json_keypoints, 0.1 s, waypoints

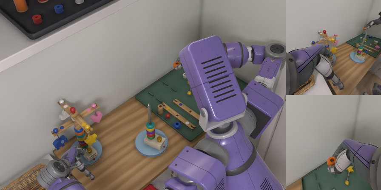R 506 -364 220, 53 30 -79, 50 -87 0, 21, tips 15 21 124, 15 69 125, 6 45 63, -10 42 56. L 423 323 267, -25 -43 -87, -87 50 0, 96, tips 15 12 123, 21 -106 124, 4 -106 125, -13 -107 122. Base. Camera -219 680 1344, 47 -50 -72, -77 -63 -6
{"right": {"points": [442.3, -400.0, 314.7, 495.8, -346.3, 219.5, 516.1, -381.5, 219.7], "thumb": [15.2, 21.4, 124.2], "index": [14.7, 69.3, 125.3], "middle": [6.4, 44.7, 63.2], "ring": [-9.8, 42.4, 55.6]}, "left": {"points": [452.8, 374.5, 370.9, 372.5, 351.8, 266.9, 472.9, 293.7, 266.9], "thumb": [15.1, 12.0, 123.1], "index": [21.1, -105.7, 124.2], "middle": [4.0, -106.2, 125.3], "ring": [-12.5, -106.9, 121.5]}, "base": [0.0, 0.0, 0.000]}

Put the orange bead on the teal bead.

{"right": {"points": [438.8, -353.6, 347.7, 483.0, -293.4, 252.9, 500.9, -311.9, 253.0], "thumb": [16.2, 32.8, 121.6], "index": [16.3, 58.9, 122.8], "middle": [6.4, 44.7, 63.1], "ring": [-9.8, 41.5, 57.2]}, "left": {"points": [451.5, 374.7, 371.4, 371.9, 351.9, 267.0, 472.7, 294.5, 267.1]}, "base": [-0.2, 0.0, 0.000]}
